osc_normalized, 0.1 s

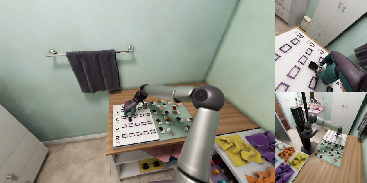R 535 165 38, 1 1 -100, -9 100 1, 7, tips 15 32 123, 15 63 124, 7 45 63, -10 43 56, -22 42 51. Base. Camera 25 145 640, 79 -6 -60, -7 -100 0

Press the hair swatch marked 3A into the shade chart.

[-0.002, 0.005, 0.046, 0.000, 0.000, 0.000, 1.00, -0.010, -0.050, 0.041, -0.019, 0.056, 0.048, 0.000, 0.000, 0.000, 0.000, 0.000, 0.000, 0.000, 0.000, 0.000, 0.000, 0.000, 0.000]
